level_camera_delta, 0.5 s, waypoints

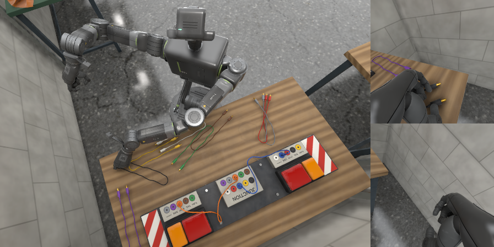R -551 741 447, 1 100 0, -72 0 -70, 15, tips 17 26 106, 17 68 108, 6 43 74, -10 40 67, -22 39 60. L -394 929 104, -37 92 13, 33 0 94, 16, tips 17 -25 106, 17 -68 108, 7 -43 74, -10 -40 66, -21 -39 59. Base. Camera 1781, -3 95 31, 100 4 0

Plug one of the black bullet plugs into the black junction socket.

R500500500500500500499t500500500i500500499m500500499r500500500l501500499 L502538500499502500501t500500500i500500500m500499499r500500500l500500500 B500500500
